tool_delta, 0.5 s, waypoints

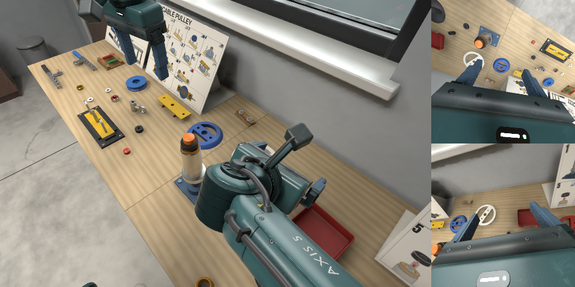R 121 362 266, 55 56 62, 73 2 -68, 110. L -148 267 453, 0 100 0, -79 0 61, 86. Base. Camera 654, -2 75 66, 100 3 0

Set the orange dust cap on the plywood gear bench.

L498421581500500500479
